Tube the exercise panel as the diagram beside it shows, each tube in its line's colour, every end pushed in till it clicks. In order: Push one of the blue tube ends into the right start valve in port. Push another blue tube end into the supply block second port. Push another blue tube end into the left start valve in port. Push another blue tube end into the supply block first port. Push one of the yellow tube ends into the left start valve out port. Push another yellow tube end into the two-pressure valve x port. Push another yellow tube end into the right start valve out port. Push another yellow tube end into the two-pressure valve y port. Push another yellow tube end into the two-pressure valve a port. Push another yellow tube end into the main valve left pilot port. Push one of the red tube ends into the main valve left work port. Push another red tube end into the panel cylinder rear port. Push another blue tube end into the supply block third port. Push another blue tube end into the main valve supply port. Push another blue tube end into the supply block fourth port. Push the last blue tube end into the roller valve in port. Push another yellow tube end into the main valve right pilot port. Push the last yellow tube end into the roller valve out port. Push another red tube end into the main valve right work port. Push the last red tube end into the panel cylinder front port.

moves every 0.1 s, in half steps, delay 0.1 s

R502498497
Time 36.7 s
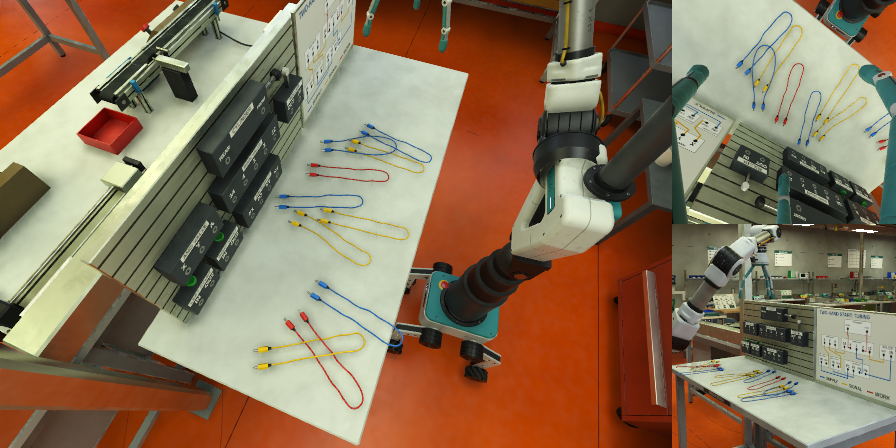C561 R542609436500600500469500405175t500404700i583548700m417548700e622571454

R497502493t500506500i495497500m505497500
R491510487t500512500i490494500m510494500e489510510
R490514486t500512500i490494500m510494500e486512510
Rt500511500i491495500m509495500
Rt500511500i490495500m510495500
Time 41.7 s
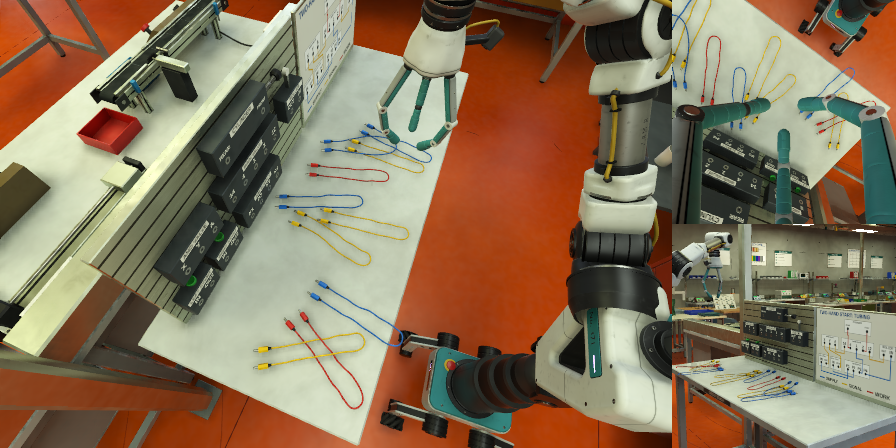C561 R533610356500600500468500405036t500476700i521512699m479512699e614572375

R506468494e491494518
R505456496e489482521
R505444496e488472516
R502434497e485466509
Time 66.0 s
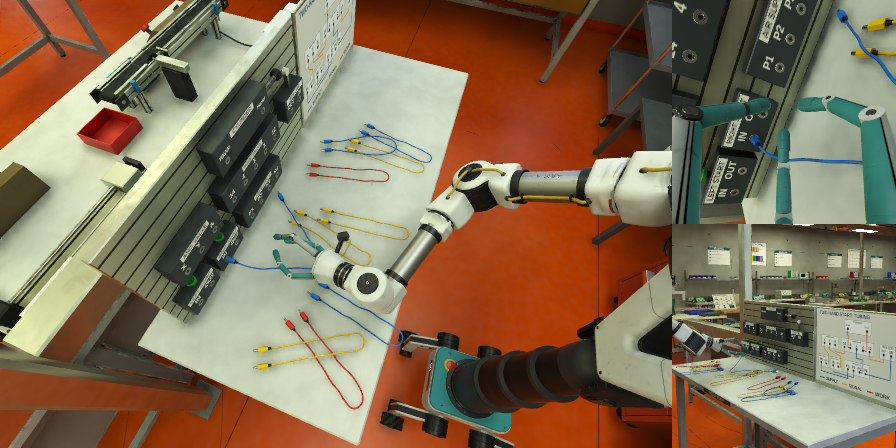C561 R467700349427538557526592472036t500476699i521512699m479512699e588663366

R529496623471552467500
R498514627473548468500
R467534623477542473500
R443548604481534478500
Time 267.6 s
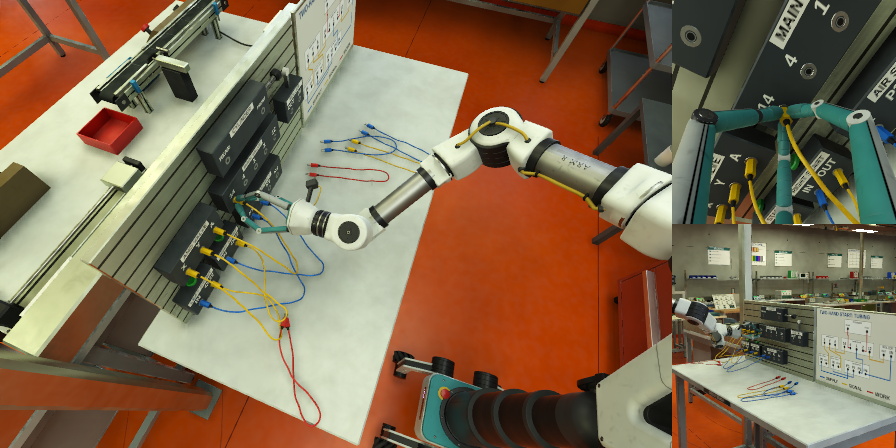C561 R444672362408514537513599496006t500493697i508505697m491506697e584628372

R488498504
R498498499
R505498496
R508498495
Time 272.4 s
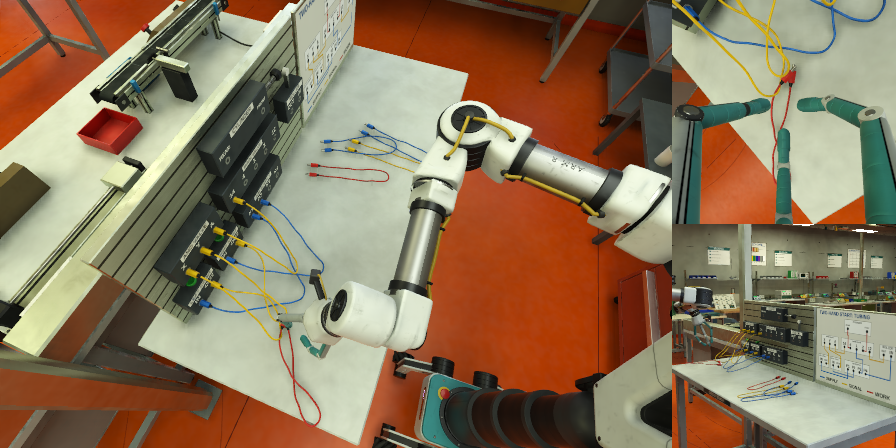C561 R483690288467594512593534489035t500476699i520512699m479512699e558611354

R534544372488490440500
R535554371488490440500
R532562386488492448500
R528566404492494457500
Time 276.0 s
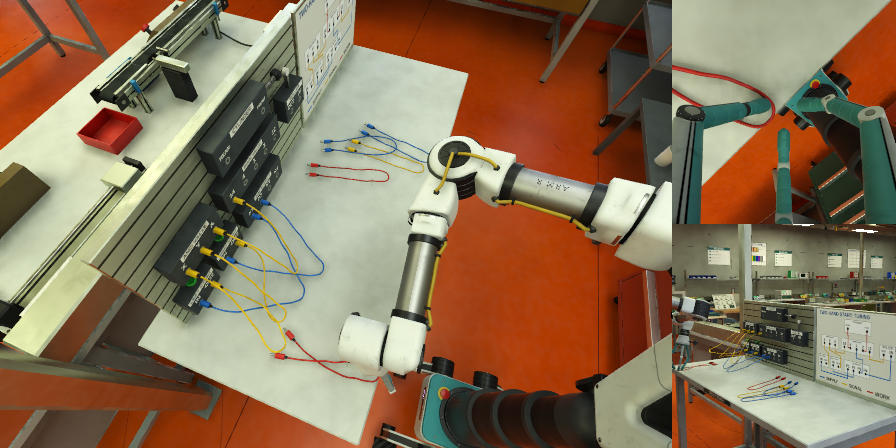C561 R531722276525597496596475490035t500476700i520512699m479512699e560627351

R538500623501488498500t500498500e570472580
R536500622501490498500e573472575
R535500624e580476572
R532500625e581478566
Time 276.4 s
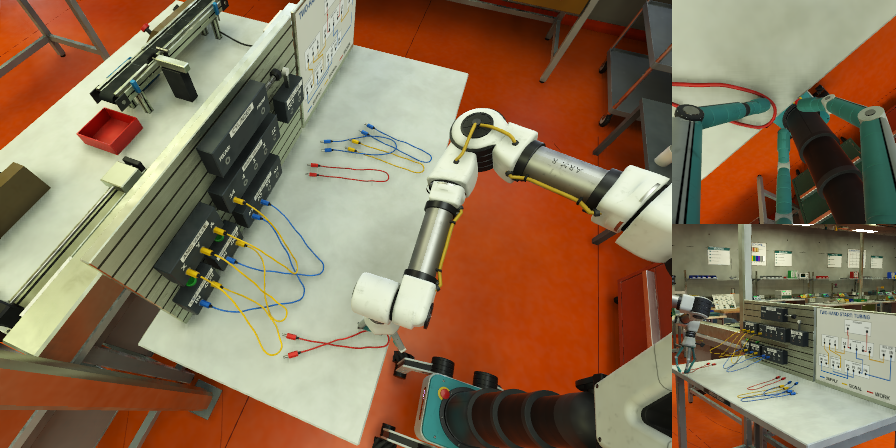C561 R538722297525597498597475497035t500475699i520512699m479512699e572623365

R534500626e587474565
R532500625
R531500626
R531500626
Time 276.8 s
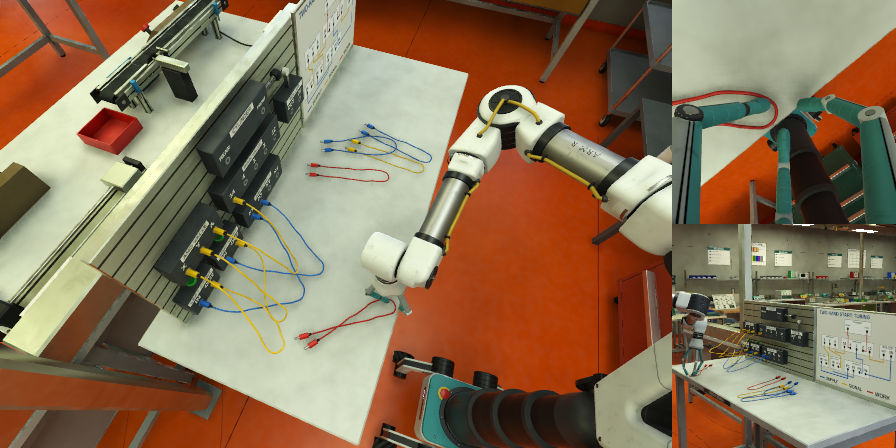C561 R543722318525597498597475497035t500476699i520512699m479512699e586619376

R531500626
R535500624
R548500618
R566500606
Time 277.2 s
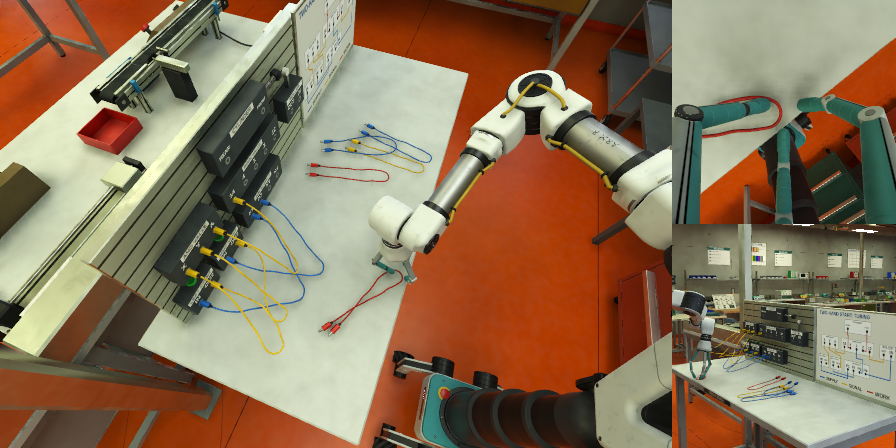C561 R549722339525597498597475497035t500476699i520512699m479512699e601616383

R591500577e602476527
R608500547e605478522
R606502523t500499501
R595504511
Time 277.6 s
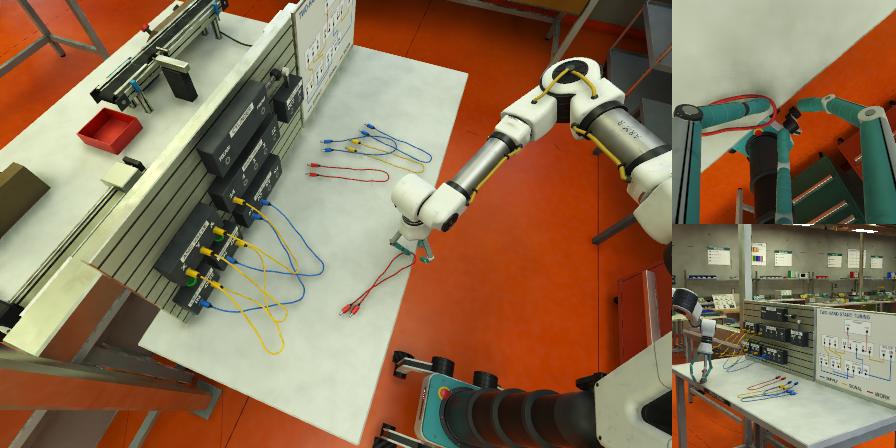C561 R564722351525597498597475497036t500475699i520512699m479512699e618612388

R573508504
R550506503
R522492500t500501499
R497476498
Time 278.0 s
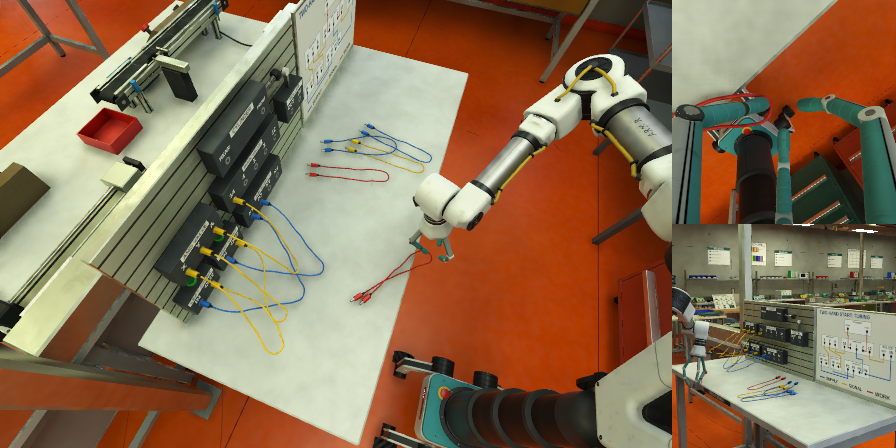C561 R576723352526597499597474497036t500474700i520512699m479512699e630611389

R483452496
R481436497
R488422497
R495418497
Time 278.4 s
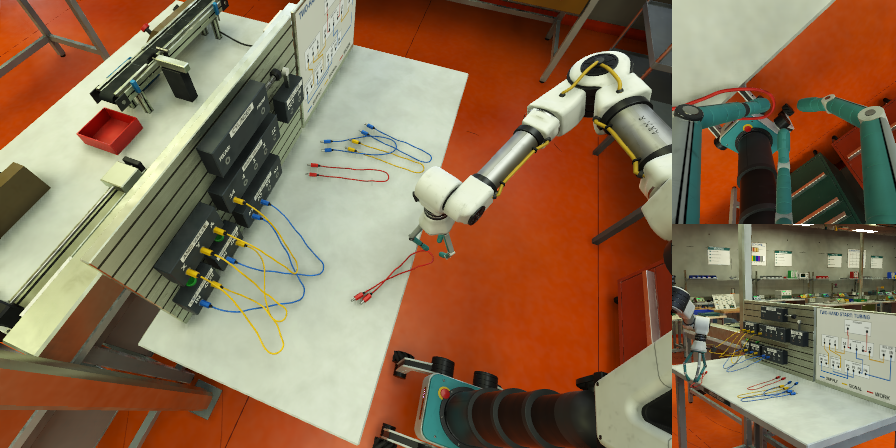C561 R574715352526597499597474497035t500475699i520512699m479512699e631609389

R498440496
R499466497
hold
hold
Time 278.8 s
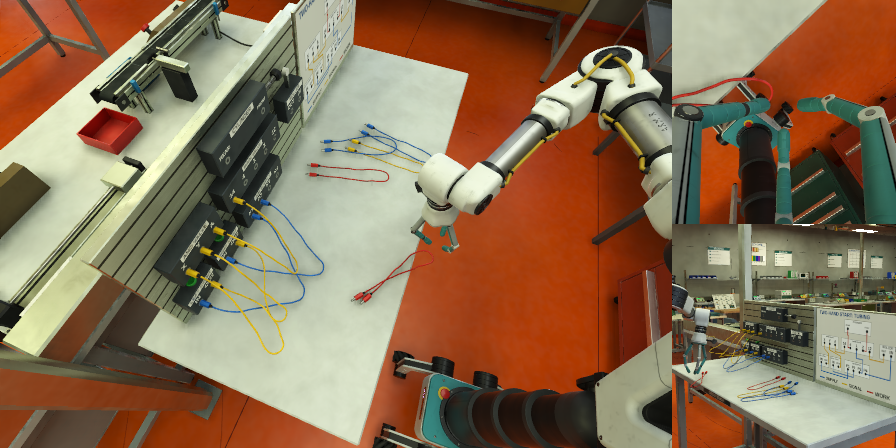C561 R573706352525597499597474497035t500475699i520512699m479512699e633606389

hold
hold
R505494503500500507500
R510488511501500517500
R518478521502500527500
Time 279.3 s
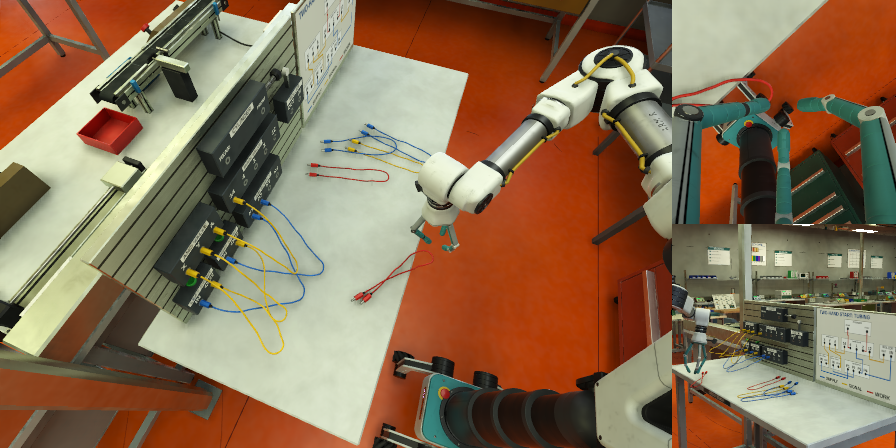C561 R573706353524597499597476497035t500475699i520512699m479512699e634606389

R522472528502498534500
R522472528501498536500
R519474526500498533500
R516480520500498526500
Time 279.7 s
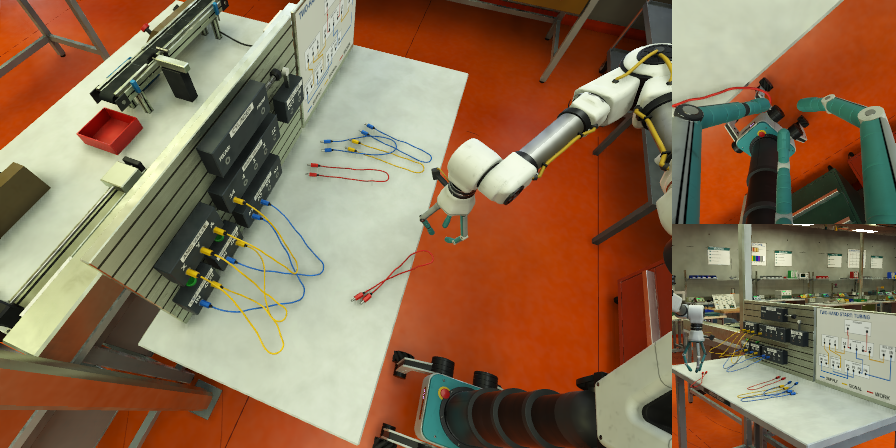C561 R575702358505600500600495498035t500475699i520512699m479512699e652604387

R510484514500500519500
R506490506500500512500
hold
hold
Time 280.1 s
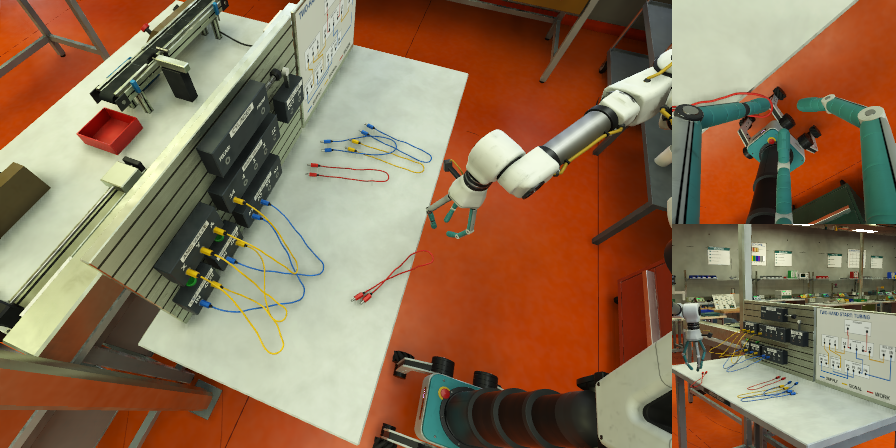C561 R576700360494600500600506498035t500475699i520512699m479512699e664601384

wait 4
R502500497
hold
hold
R501498498
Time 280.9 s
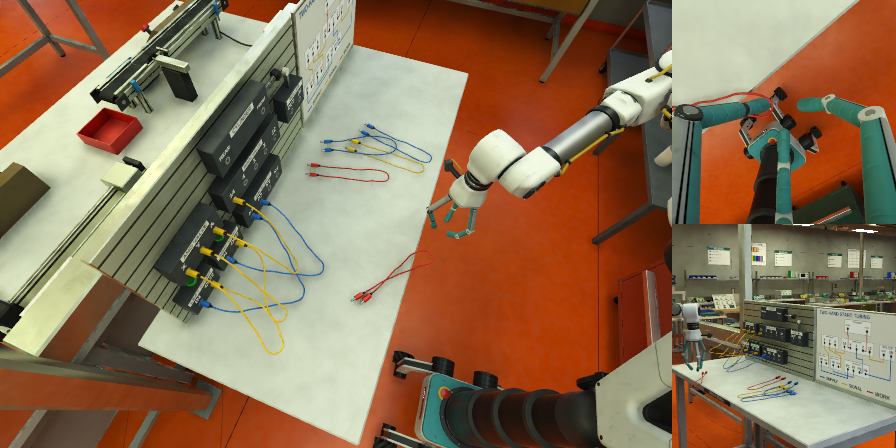C561 R576700360494600500600506498035t500475699i520512699m479512699e665601383

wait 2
B500497500
B500490500
B499478500
B498467500
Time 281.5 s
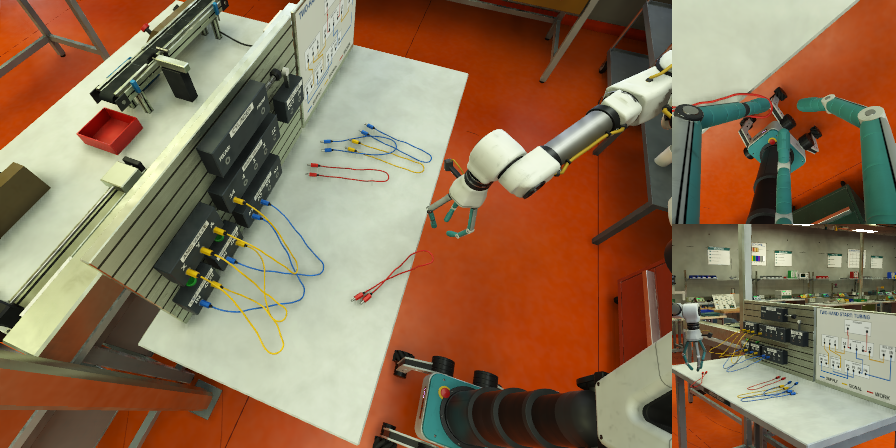C561 R576700361494600500600506498035t500475699i520512699m479512699e666601385

B498456501
B498449501
B498443501
B497442500
